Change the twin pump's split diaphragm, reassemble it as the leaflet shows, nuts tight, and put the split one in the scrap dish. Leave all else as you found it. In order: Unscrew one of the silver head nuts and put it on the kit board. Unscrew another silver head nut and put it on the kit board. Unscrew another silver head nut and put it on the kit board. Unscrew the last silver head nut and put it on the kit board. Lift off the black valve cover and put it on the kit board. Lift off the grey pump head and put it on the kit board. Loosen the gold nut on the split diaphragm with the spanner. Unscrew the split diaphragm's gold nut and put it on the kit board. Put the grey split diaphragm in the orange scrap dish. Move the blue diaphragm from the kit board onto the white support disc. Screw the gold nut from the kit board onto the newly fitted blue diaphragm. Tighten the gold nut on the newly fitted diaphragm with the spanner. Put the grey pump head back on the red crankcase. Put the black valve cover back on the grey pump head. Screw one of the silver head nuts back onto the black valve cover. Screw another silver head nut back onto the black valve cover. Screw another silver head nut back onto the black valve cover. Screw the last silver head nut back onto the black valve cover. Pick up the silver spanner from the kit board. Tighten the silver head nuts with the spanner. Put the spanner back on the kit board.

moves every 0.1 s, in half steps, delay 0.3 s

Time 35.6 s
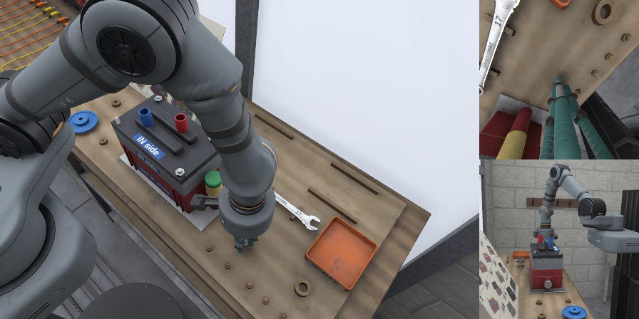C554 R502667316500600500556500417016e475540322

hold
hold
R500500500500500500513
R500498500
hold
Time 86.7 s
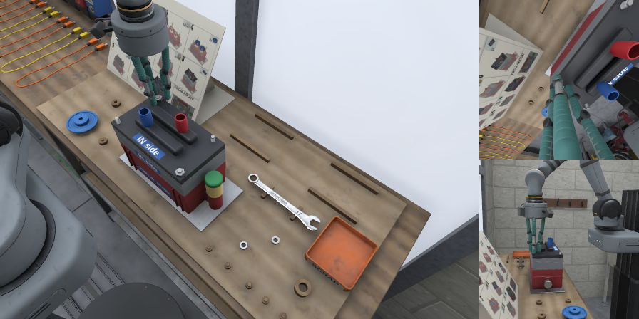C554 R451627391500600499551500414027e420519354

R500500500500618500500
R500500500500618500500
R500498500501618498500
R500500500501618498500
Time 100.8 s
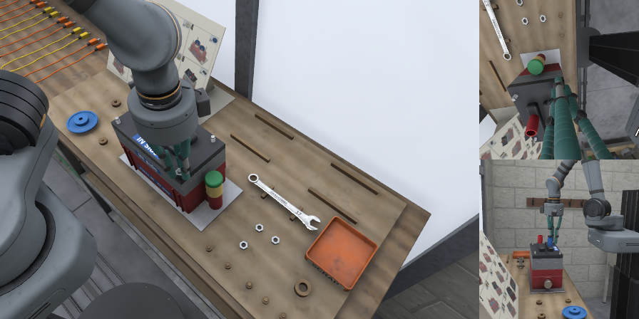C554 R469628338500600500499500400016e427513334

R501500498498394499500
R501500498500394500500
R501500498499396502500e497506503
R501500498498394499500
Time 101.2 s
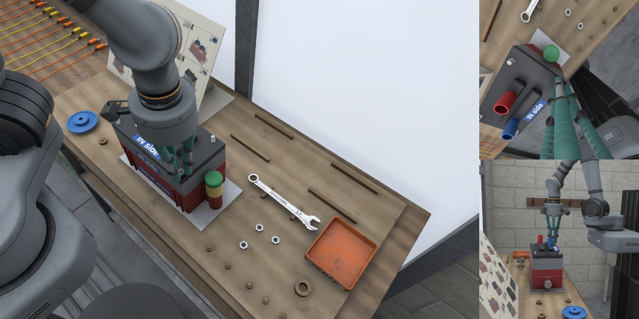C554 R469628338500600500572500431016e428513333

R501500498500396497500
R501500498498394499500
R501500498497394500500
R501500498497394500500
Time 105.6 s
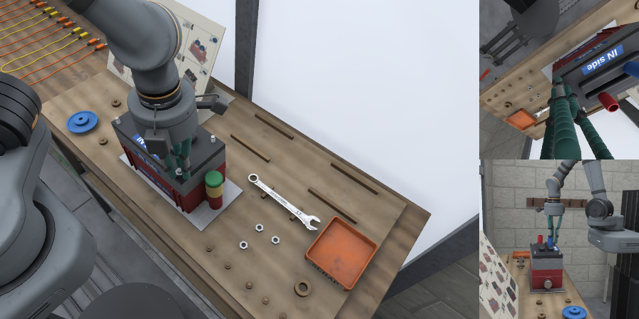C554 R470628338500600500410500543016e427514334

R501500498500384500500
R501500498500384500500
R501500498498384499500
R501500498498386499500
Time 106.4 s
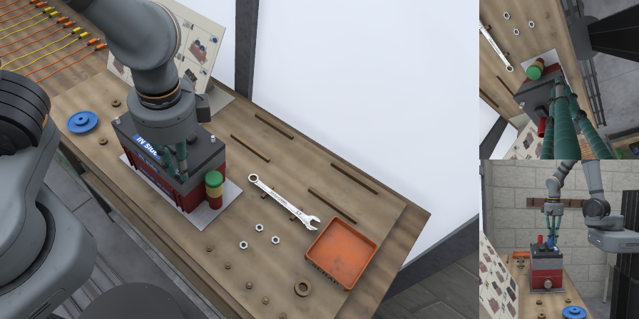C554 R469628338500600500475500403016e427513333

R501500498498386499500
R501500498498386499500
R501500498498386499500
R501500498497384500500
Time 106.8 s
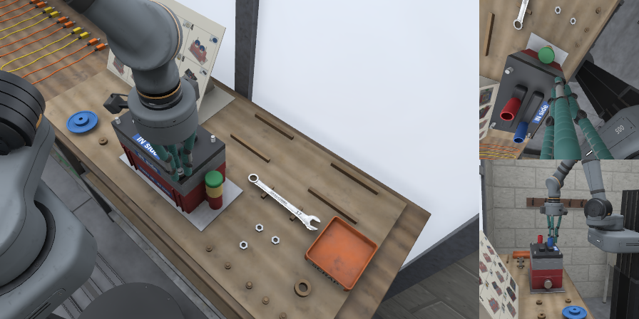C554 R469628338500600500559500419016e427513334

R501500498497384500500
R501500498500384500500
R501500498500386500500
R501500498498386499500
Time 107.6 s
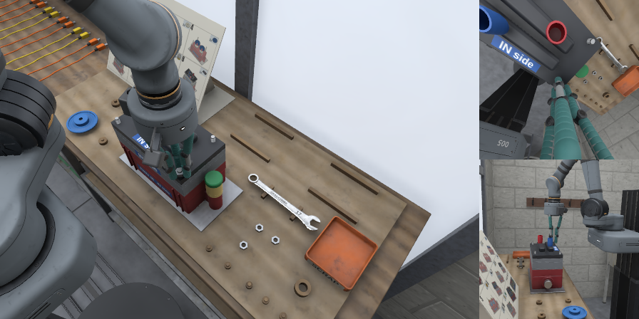C554 R469628338500600500569500573016e428512333

hold
hold
R501500498500510500511
R501500498500526500500
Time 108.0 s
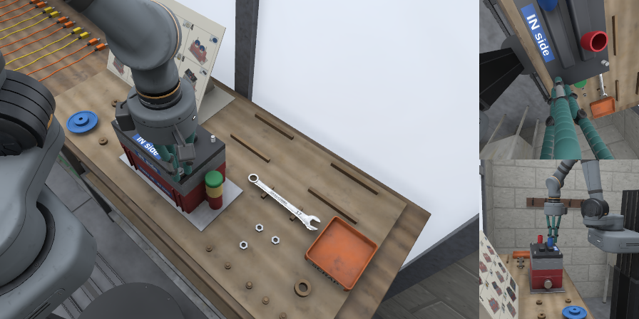C554 R469628338500600500534500594016e428512333

R501498498500564500500
R500496500500598500500
R499496502500614500500
R499498502500618500500
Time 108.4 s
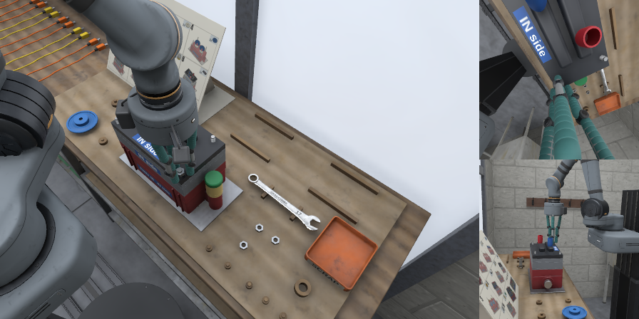C554 R470628338500600500549500587027e428512333

R500500500500618500500
R500500500500618500500
R500500500501618498500
R500500500501618498500
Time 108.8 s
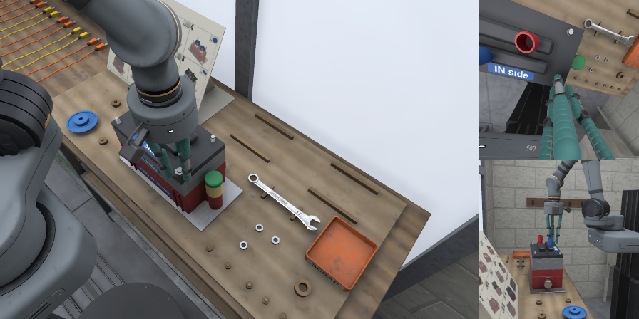C554 R470627338500600500598500520027e427512333

R500500500502618501500
R500500500502618501500
R500500500501616498500
R500500500501618498500
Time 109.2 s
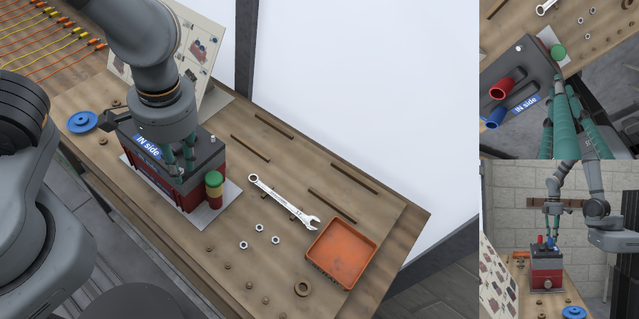C554 R470627338500600499577500436027e427513333

R500500500500620500500
R500500500500618500500
R500500500500618500500
R500500500501616498500
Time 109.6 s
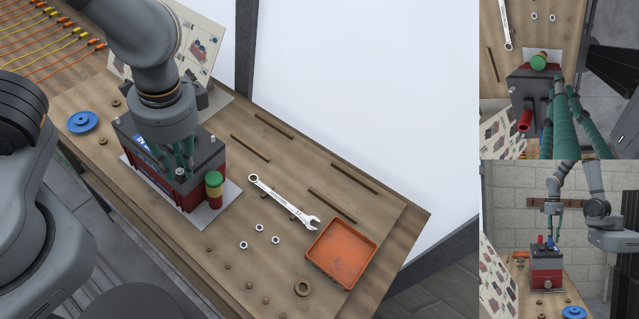C554 R470627338500600500498500400027e427513333

R500500500501618498500
R499500502500618500500
R500500500500618500500
R500500500501618498500
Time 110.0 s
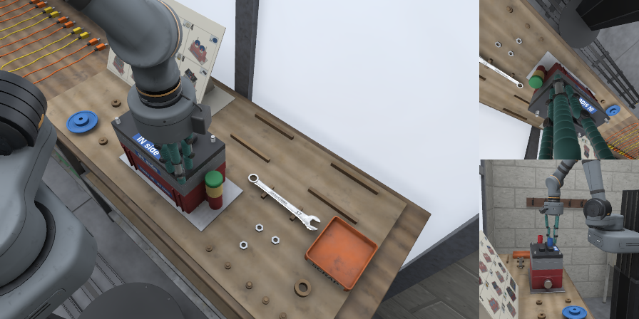C554 R470627338500600500420500440027e427513334

R500500500501616498500
R500500500500612500500
R500502500500590500500
R502504501500562500485
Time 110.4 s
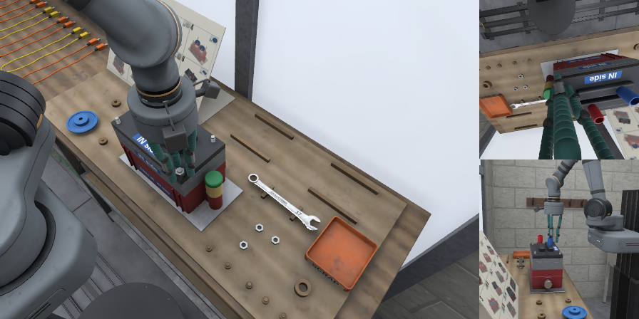C554 R470627338500600500403500525027e426513334

R500504500500538500500
R500502500500512500500
R500502500500460500500
R500500500500410500500
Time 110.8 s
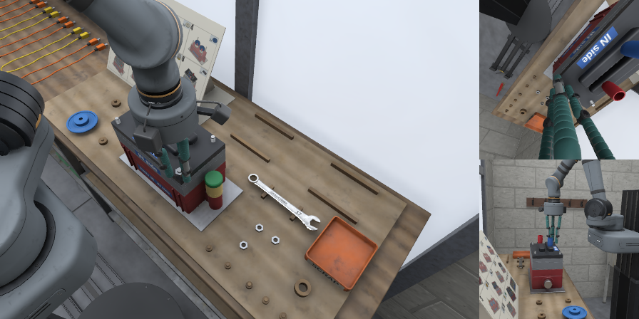C554 R470628338500600499434500575025e427513334

R501500498500388500500e497502500
R501500498500384500500
R501500498498384499500
R501500498498384499500
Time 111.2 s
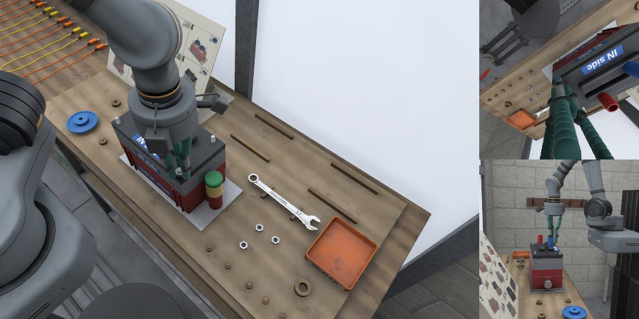C554 R470628338500600500410500543016e427513334

R501500498500384500500
R501500498500386500500
R501500498499384502500
R501500498497386500500
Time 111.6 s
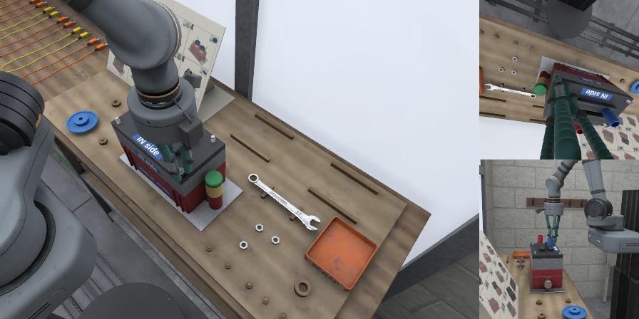C554 R470628338500600500409500458016e427513334

R501500498498384499500
R501500498500384500500e497504500
R501500498500386500500
R501500498498384499500
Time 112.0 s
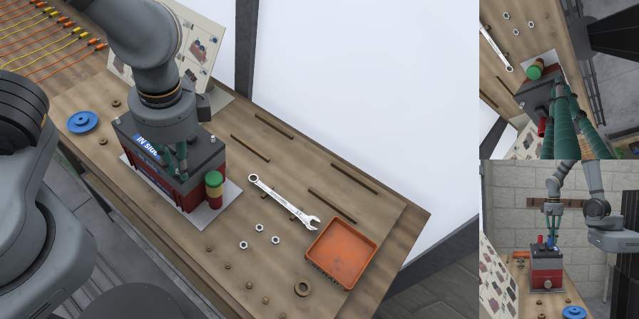C554 R470628338500600500475500403016e427513334

R501500498497384500500
R501500498499386502500
R501500498500386500500
R501500498498386499500
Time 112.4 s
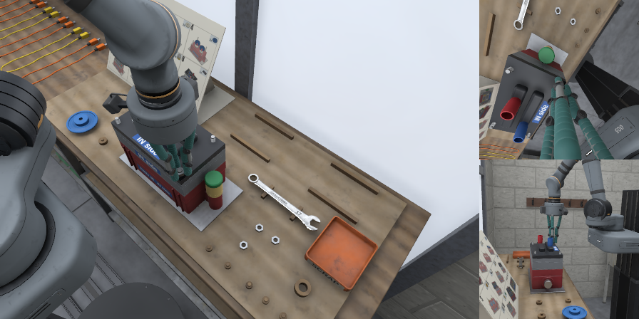C554 R469628338500600500559500419016e427513333

R501500498498384499500
R501500498498384499500
R501500498497384500500
R501500498497386500500
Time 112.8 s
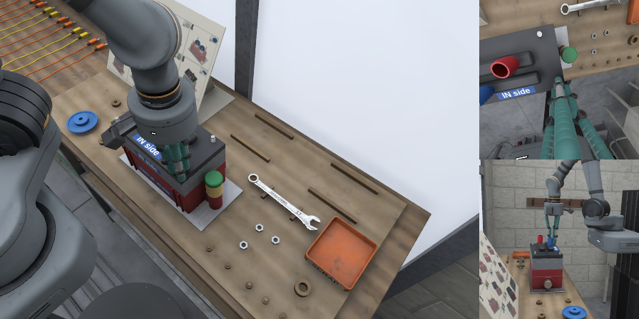C554 R469628338500600500600500493016e427513333

R501500498498384499500
R501500498500392500500
R501500498500434500500
R501500498500478500500
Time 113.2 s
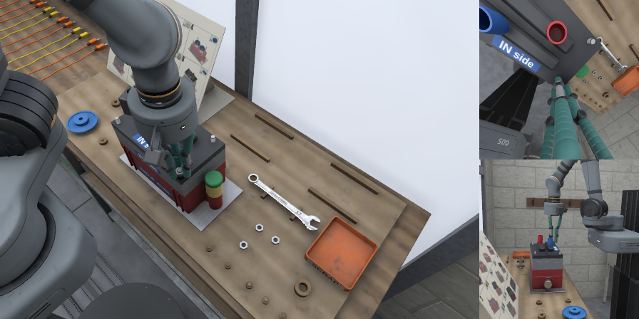C554 R469627338500600500569500573016e428512333

hold
hold
R501500498498512499511
R501498498498528499500
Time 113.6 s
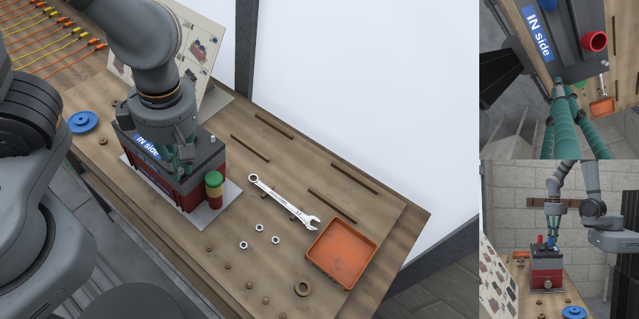C554 R470627338500600500534500594016e428512333

R501496498500564500500e490508505
R500496500502600501500
R497498500500614500500
R502500501500616500500
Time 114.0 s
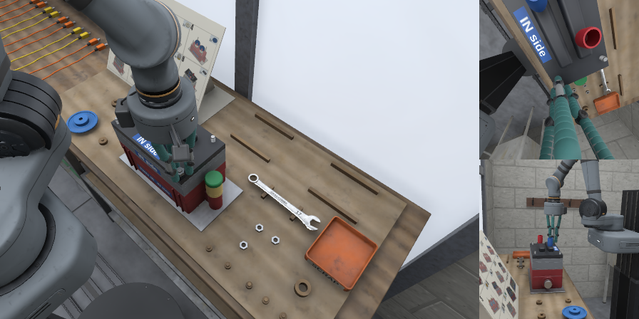C554 R470627338500600500549500587024e427512333

R503500500500618500500
R500500500500618500500
R497500500501618498500
R499500502501620498500
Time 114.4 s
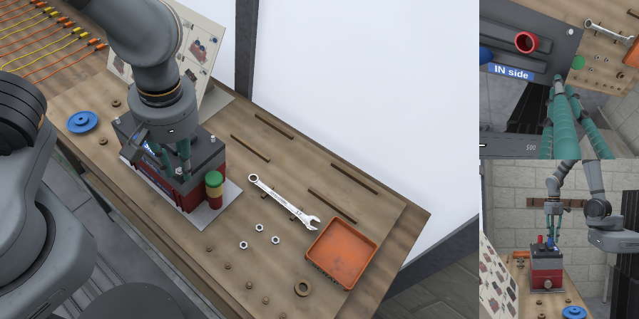C554 R470627338500600500598500520027e426513333

R500500500500616500500
R501500498502618501500
R500500500501618498500
R500500500500618500500
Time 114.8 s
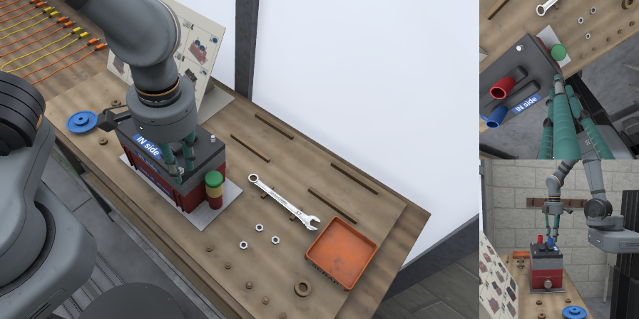C554 R470627338500600500576500435027e426513333

R499500502500618500500
R502500501501618498500
R500500500501618498500
R498500499503618500500
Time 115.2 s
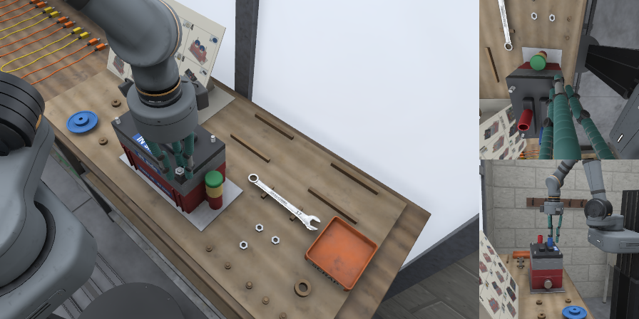C554 R470627338500600499498499400027e426513334

R500500500500618500500
R500500500500618500500
R500500500500618500500
R500500500501618498500
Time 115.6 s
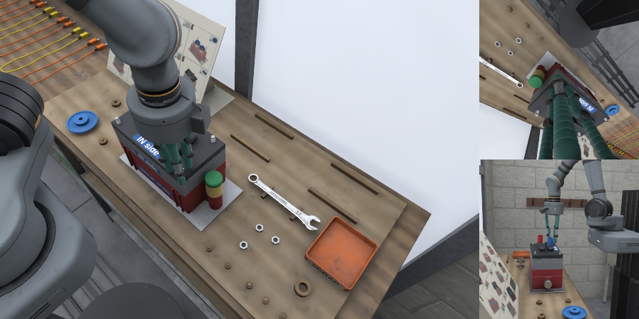C554 R470627338500600500420500440027e426513333

R500500500501618498500
R500500500500614500500
R500502500500588500500
R500504500500562500485
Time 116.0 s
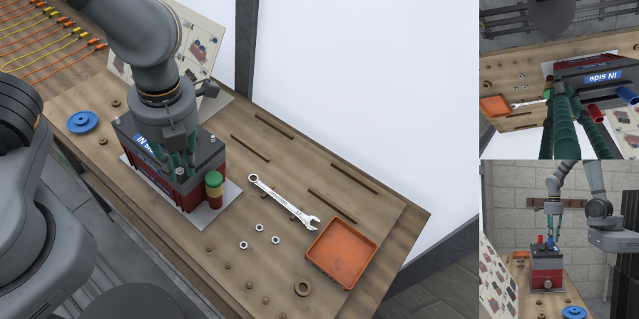C554 R470627338500600500403500525027e426513333

R500504500500538500500
R500502500500512500500
R500500500500460500500
R500500500500412500500
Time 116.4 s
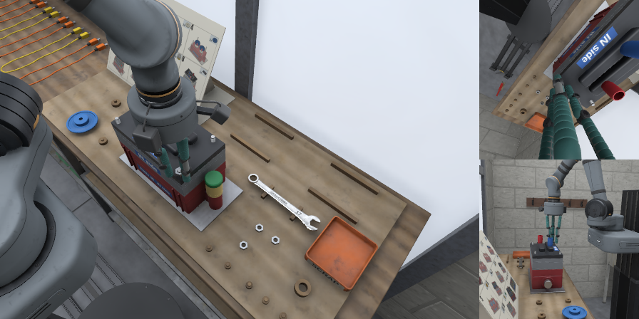C554 R470627338500600500435500576026e426513334

R501500498500390500500
R501500498500386500500
R501500498498386499500
R501500498498388499500e496504502
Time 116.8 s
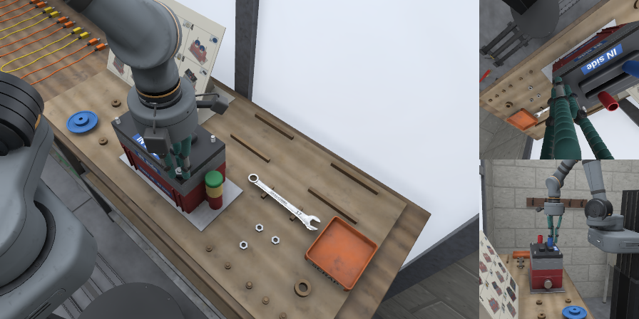C554 R470627338500600500410500544016e426513334

R501500498499388502500
R501500498498388499500
R501500498498386499500
R501500498500388500500
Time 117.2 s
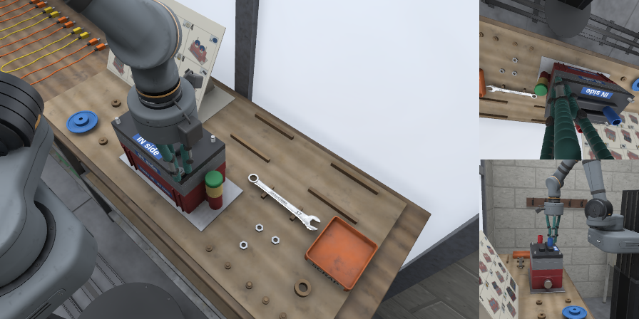C554 R470627338500600500408500461016e426513333

R501500498499388502500
R501500498497388500500
R501500498498386499500
R501500498500386500500
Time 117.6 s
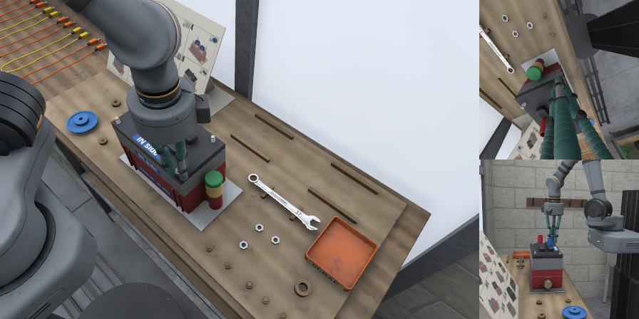C554 R470627338500600500470500405016e426513333

R501500498499388502500
R501500498497386500500
R501500498498388499500
R501500498500388500500
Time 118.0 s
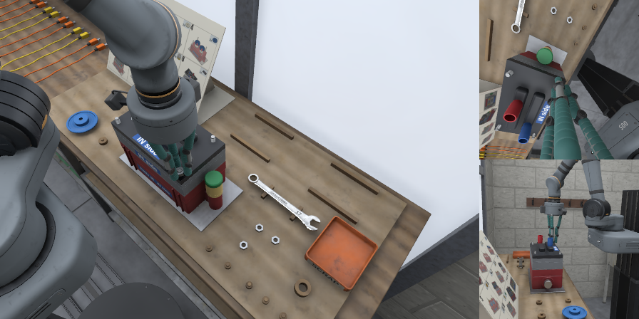C554 R469627338500600500552500415016e427513333

R501498498499386502500e496504502
R501498498497388500500
R501496498498388499500
R501496498498394499500
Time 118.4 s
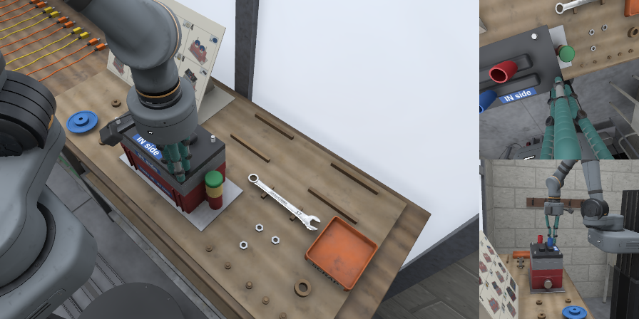C554 R470627338500600500599501484016e427513333

R501498498500434500500
R500500500500478500500
hold
hold
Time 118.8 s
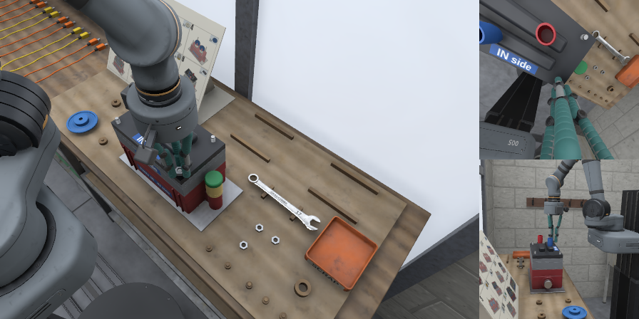C554 R470627338500600500581500559016e426513333

R500486500
R501472498500504500500
R512472492500520500500
R526482483500540500500
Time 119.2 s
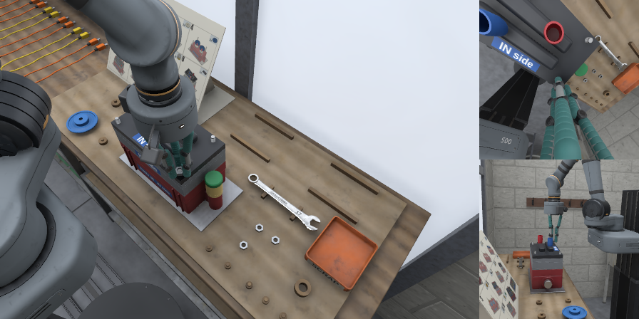C554 R470626338500600500578500562016e426513333

R552502466500560500500
R571524450500572500500
R579542444502572501500
R577550446501566498500
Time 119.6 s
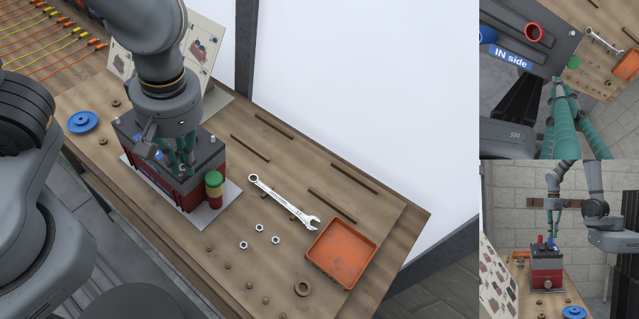C554 R474621336500600500590500544016e425512333

R573556447500562497500
R571560450500560497500
R569566452500560497500
R568570453500560497500
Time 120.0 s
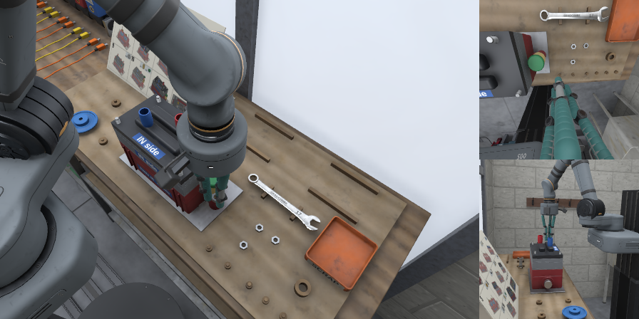C554 R490631324499600500600501493016e445516329

R560576459500560497500e573558471
R550580464498556496500
R533574478498540496500
R518566489500524497500
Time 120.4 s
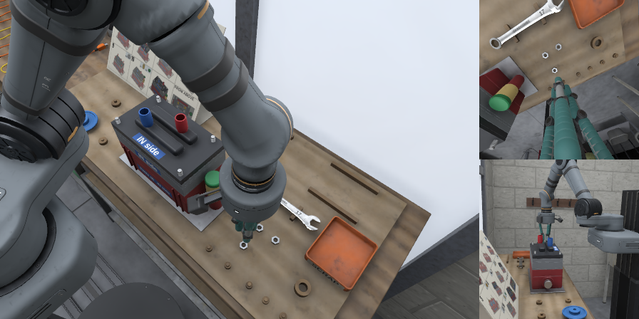C554 R505646313498600500586501448016e466525322

R508558497500512497500
R503552500
R500540500
R500526500
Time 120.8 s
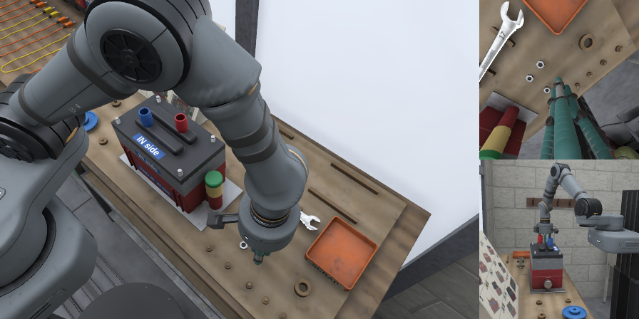C554 R511662308499600500569501427016e478538317

R500512500
hold
hold
R499500502500500500513
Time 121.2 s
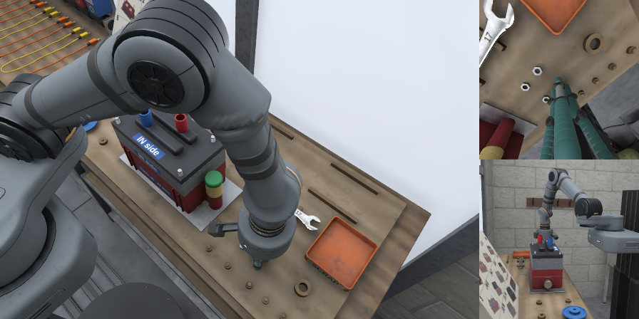C554 R511669308500600500568500427016e483544316

R500498500
R500498500
hold
hold
hold
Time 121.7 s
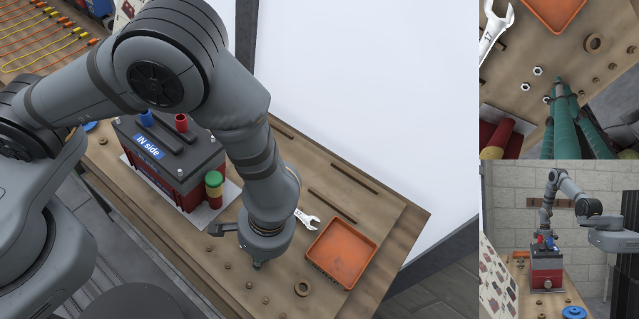C554 R511669308500600500568500427020e482544316

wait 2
R500482500
R499460502500500500503
R496436505500506500500
R489418509500514503513
